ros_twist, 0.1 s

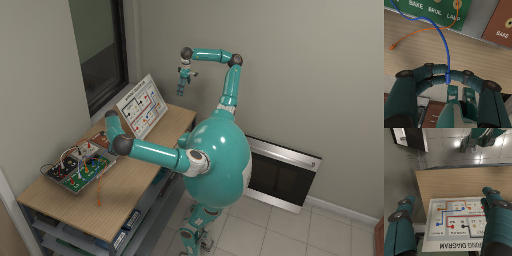R 319 -354 330, 0 0 -100, 0 100 0, 126, tips 0 -75 146, 12 74 147, -12 74 147. L 486 177 158, -8 6 -99, 8 -99 -7, 4, tips 0 11 130, 12 -8 130, -12 -11 131. Base. Camera -281 1179 1386, 25 -72 -64, -92 -38 7

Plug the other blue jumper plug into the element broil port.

right_twist: {linear: {x: 0.000, y: 0.000, z: 0.000}, angular: {x: 0.00, y: 0.00, z: 0.00}}
right_gripper: {position: 0.126}
right_thumb: {thumb_x: 0.000, thumb_y: 0.000, thumb_z: 0.000}
right_index: {index_x: 0.000, index_y: 0.000, index_z: 0.000}
right_middle: {middle_x: 0.000, middle_y: 0.000, middle_z: 0.000}
left_twist: {linear: {x: 0.181, y: -0.195, z: 0.002}, angular: {x: 0.09, y: -0.84, z: 0.15}}
left_gripper: {position: 0.000}
left_thumb: {thumb_x: 0.000, thumb_y: 0.000, thumb_z: 0.000}
left_index: {index_x: 0.000, index_y: -0.010, index_z: 0.000}
left_middle: {middle_x: 0.000, middle_y: -0.010, middle_z: 0.001}
cmd_vel: {linear: {x: 0.000, y: 0.000}, angular: {z: 0.00}}
